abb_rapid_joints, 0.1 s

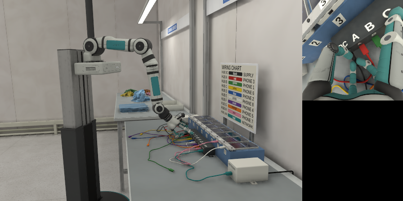R joints 4 86 86 150 37 6, 668 33 872, 65 26 -72, -66 -27 -70, 17, tips 0 -13 131, 109 -36 133, 10 15 132, -10 16 132, -102 -33 138. Torso joints 994. Base. Camera 911 -1609 1366, -27 95 -16, 96 27 -3
MoveAbsJ [4.2,86.0,86.3,149.6,37.4,5.5], vmax, fine, tool0;
g_MoveTo 17.3;
Set_thumb [0.0,-13.1,131.4];
Set_index [108.6,-35.6,133.1];
Set_middle [9.8,15.3,132.1];
Set_ring [-9.9,15.8,132.4];
Set_little [-102.0,-32.9,138.5];
Set_torso [994.5];
Set_base [0.0,0.0,0.0];

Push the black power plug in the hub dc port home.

MoveAbsJ [3.8,86.6,84.5,149.0,37.4,6.5], vmax, fine, tool0;
g_MoveTo 2.1;
Set_index [106.9,-35.1,134.7];
Set_middle [7.6,10.4,131.3];
Set_ring [-8.2,11.5,131.2];
Set_little [-105.7,-34.7,135.0];
Set_base [-0.1,0.0,0.0];
